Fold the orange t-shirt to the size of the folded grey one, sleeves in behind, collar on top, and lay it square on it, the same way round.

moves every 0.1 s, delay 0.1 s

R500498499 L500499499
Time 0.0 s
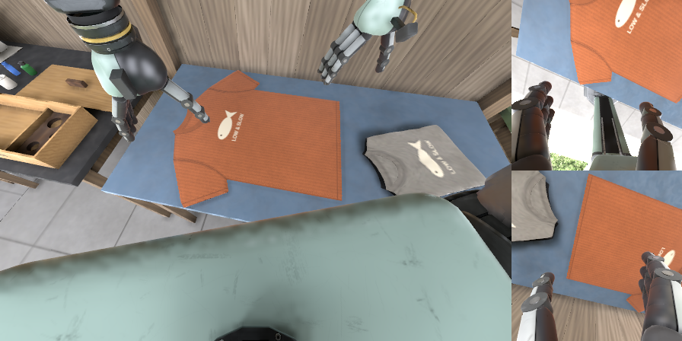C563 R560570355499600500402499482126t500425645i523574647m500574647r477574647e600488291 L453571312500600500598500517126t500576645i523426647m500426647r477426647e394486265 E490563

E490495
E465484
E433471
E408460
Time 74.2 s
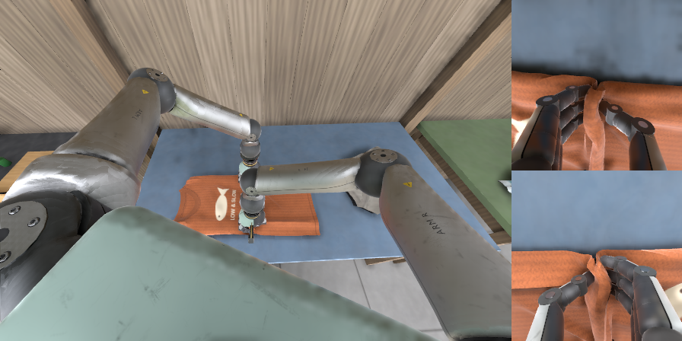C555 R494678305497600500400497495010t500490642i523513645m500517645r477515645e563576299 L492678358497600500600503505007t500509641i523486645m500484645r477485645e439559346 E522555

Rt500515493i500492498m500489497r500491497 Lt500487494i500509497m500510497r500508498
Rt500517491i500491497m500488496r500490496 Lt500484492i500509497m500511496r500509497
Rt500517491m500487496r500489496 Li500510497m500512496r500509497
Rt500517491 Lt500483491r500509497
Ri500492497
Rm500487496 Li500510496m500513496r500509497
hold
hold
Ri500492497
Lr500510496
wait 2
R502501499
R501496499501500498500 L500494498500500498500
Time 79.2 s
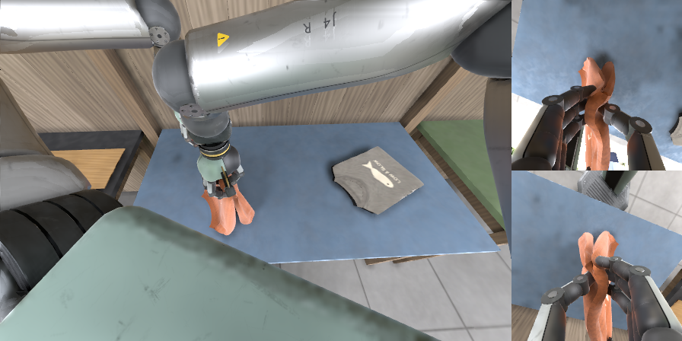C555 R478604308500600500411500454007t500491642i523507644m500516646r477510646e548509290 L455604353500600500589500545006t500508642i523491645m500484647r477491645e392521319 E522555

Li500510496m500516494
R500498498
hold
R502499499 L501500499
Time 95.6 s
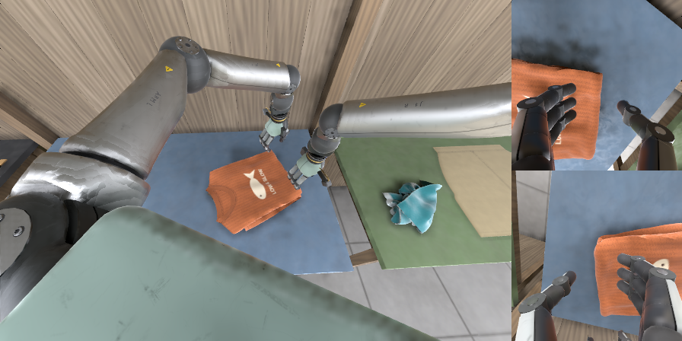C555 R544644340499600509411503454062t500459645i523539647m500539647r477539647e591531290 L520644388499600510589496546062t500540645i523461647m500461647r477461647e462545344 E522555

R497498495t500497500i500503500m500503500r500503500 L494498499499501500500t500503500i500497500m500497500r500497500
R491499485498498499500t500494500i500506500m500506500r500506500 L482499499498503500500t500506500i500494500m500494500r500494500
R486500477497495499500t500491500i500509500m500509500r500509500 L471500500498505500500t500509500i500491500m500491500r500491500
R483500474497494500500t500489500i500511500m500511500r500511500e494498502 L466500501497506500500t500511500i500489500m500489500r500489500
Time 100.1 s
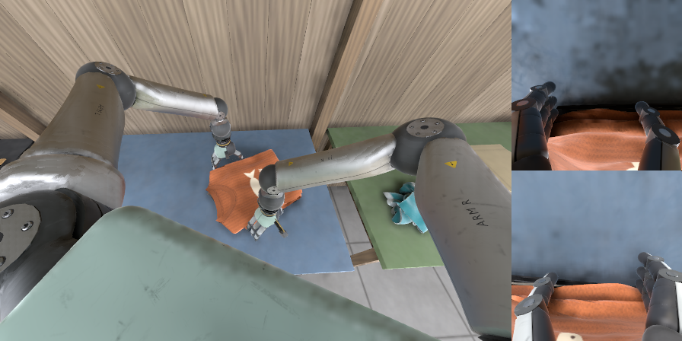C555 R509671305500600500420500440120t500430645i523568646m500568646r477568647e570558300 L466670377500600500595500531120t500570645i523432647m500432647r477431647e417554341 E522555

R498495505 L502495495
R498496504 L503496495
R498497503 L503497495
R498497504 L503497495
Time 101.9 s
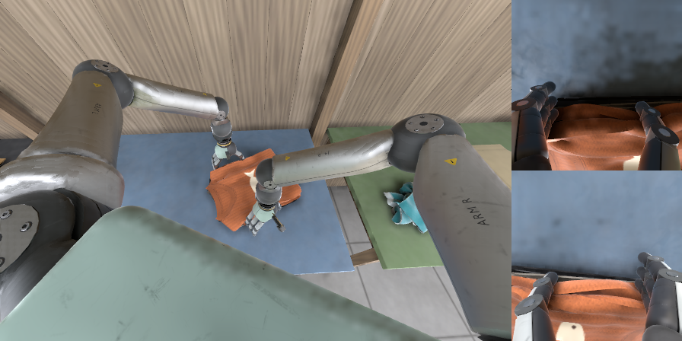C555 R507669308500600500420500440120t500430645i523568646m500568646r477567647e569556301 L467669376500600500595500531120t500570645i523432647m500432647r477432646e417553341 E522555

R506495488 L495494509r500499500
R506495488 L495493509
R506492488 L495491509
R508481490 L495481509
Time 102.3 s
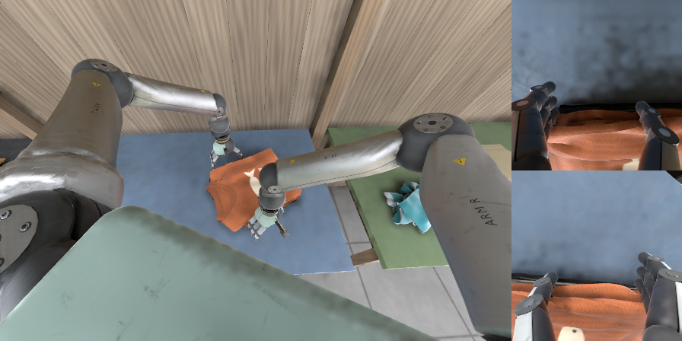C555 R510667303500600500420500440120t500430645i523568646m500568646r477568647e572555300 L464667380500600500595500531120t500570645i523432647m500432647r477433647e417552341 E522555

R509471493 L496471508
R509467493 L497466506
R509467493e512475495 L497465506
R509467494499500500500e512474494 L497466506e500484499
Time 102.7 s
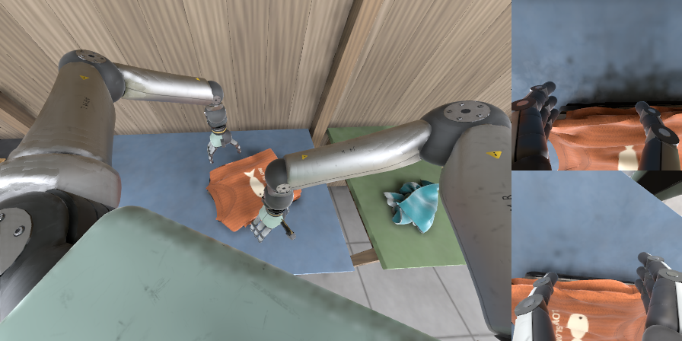C555 R514655300500600501420500440120t500430645i523568646m500568646r477568647e578545298 L462655384500600500595499531120t500570645i523432647m500432647r477432647e414546339 E522555

R508469495 L496469506
R505481496 L498481503
L500494499
hold
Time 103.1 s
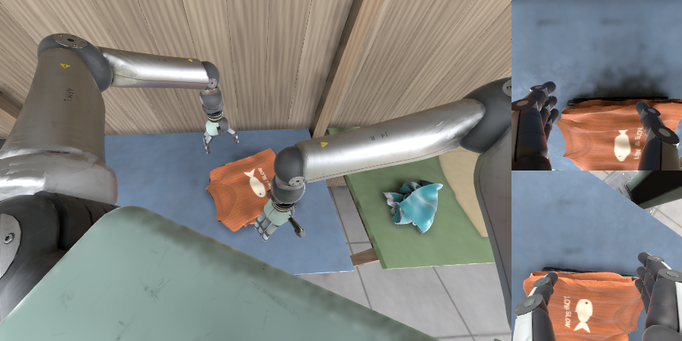C555 R516646299500600500420500440120t500430645i523568646m500568646r477568647e581539297 L461645387500600500595500531120t500570645i523432647m500432647r477432647e413542339 E522555

hold
R501499499
hold
hold
L500499498
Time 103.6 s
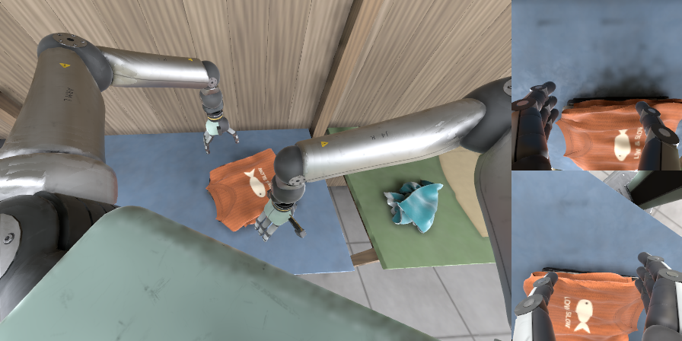C555 R516646299500600500420500440120t500430645i523568646m500568646r477568647e581539297 L461645386500600500595500531120t500570645i523432647m500432647r477432647e413542339 E522555

L500499498
hold
hold
R511493498t500498500i500502500m500502500r500502499 L497492498t500502500i500498500m500498500r500497500
R522487497t500494500i500505500m500505500r500506499 L493487497t500506500i500494500m500494500r500494500
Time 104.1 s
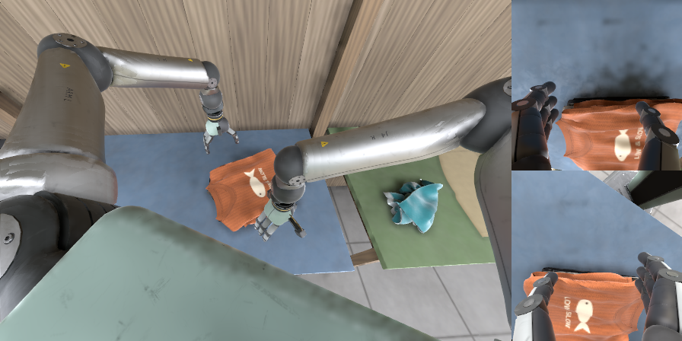C555 R516646299500600500420500440120t500430645i523568646m500568646r477568647e581539297 L461646386500600500595500531120t500570645i523432647m500432647r477432647e413542339 E522555

R530483496i500505500m500505500r500506500 L490483496
R534481496 L488480496r500497500
R538479497 L486478496
R540479497 L486478497
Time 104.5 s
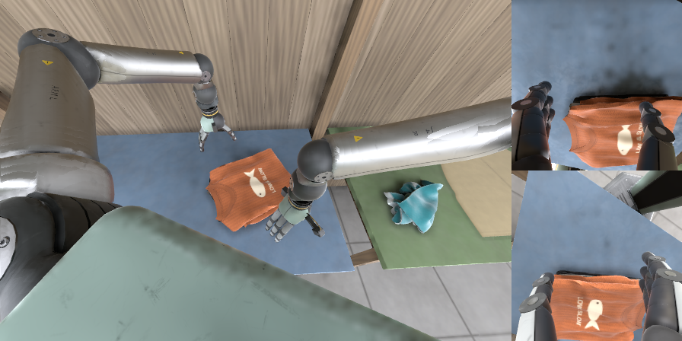C555 R528639298500600500420500440126t500424645i523574646m500574646r477575646e594534290 L457639385500600500595500531126t500576645i523426647m500426647r477426646e409539336 E522555

R542477496e538483469 L485477497
R543477496e536483466 L484476496
R543477496e534486464 L484476496
R542478496e532489463 L485477496
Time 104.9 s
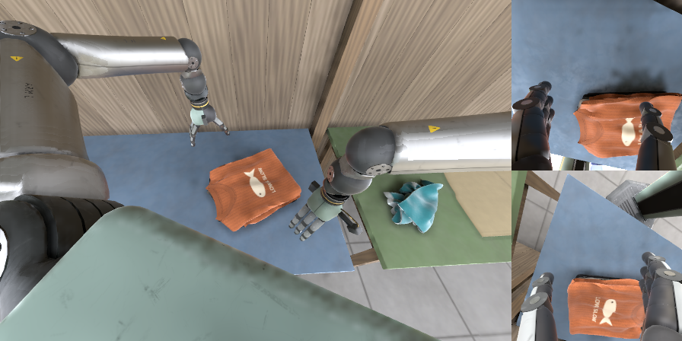C555 R546630297500600500420500440126t500424645i523574646m500574646r477574647e610527277 L450630385501600500595499530126t500576645i523426647m500426647r477426646e402536332 E522555

R539479497e527492465 L486479496
R536481497e523493467 L487480497
R531483497e517494472 L489483498
R524486497e512496478 L492486498
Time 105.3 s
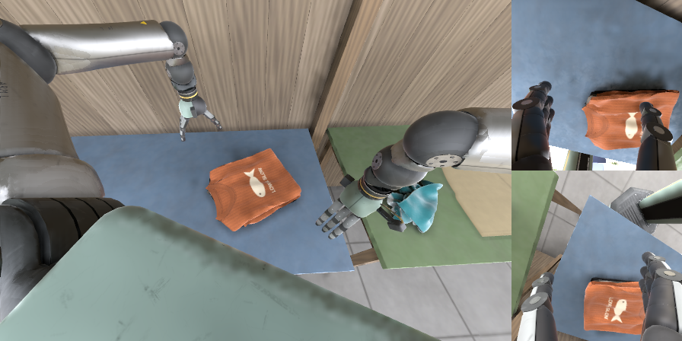C555 R564621296500600500420500440126t500424645i523574646m500574646r477574647e623523261 L443621384501600500595499530126t500576645i523426647m500426647r477426646e397533329 E522555

R514492498e507498488 L495491498
hold
R501499500
hold
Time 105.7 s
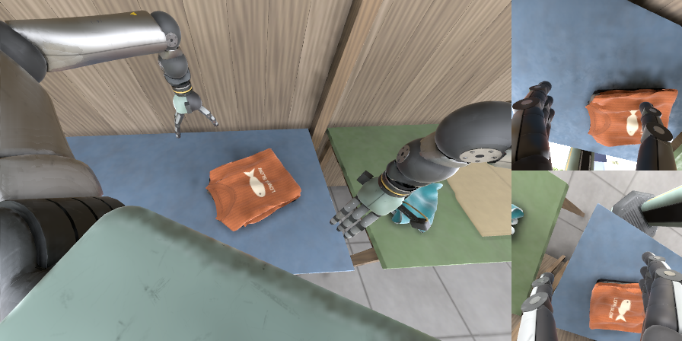C555 R570618296500600500420500440126t500424645i523574646m500574646r477574647e626522254 L441618384500600500595500531126t500576645i523426647m500426647r477426646e396532327 E522555

hold
hold
hold
hold
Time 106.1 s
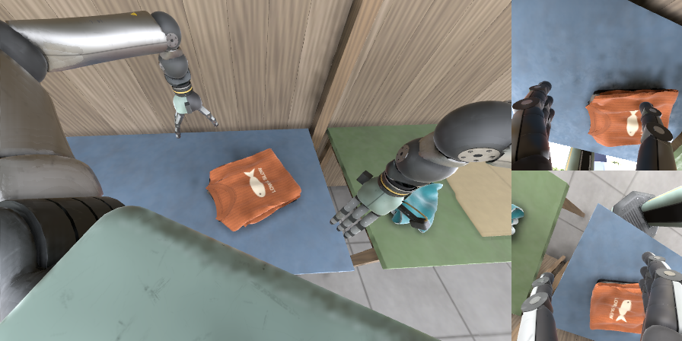C555 R570618296501600500420500440126t500424645i523574646m500574646r477574647e626522254 L441618384500600500595500531126t500576645i523426647m500426647r477426646e396532327 E522555

hold
hold
hold
hold
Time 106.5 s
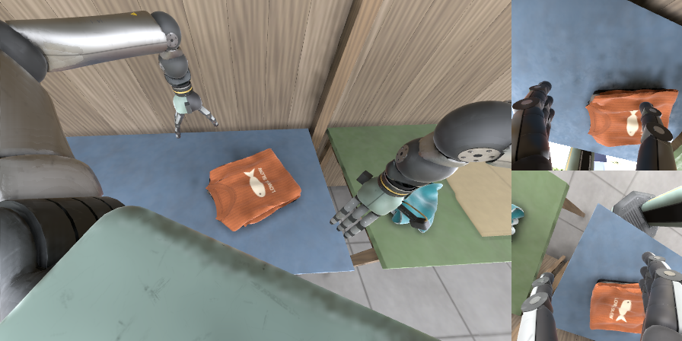C555 R570618296501600500420500440126t500424645i523574646m500574646r477574647e626522255 L441618384500600500595500531126t500576645i523426647m500426647r477426646e396532327 E522555

hold
hold
hold
hold
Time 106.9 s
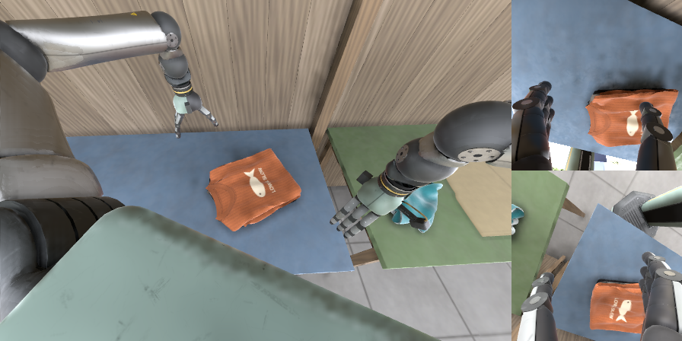C555 R570618296501600500420500440126t500424645i523574646m500574646r477574647e626522255 L441618384500600500595500531126t500576645i523426647m500426647r477426646e396532327 E522555

done
